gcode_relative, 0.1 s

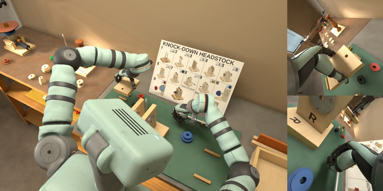R 536 10 76, 0 0 -100, 22 97 0, 26, tips 13 20 104, 20 58 105, 5 59 105. L 541 300 170, 0 0 -100, -2 -100 0, 77, tips 13 6 104, 20 -84 106, 5 -83 105. Base. Camera -63 -168 908, 58 36 -74, 49 -87 -3

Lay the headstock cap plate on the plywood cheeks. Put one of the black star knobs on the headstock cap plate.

T1 G91 G1 X0.0 Y0.0 Z0.0 A0.0 B0.0 C0.0 S11.0
T2 G91 G1 X-11.6 Y-9.2 Z16.4 A0.0 B-0.2 C-0.2 S62.4
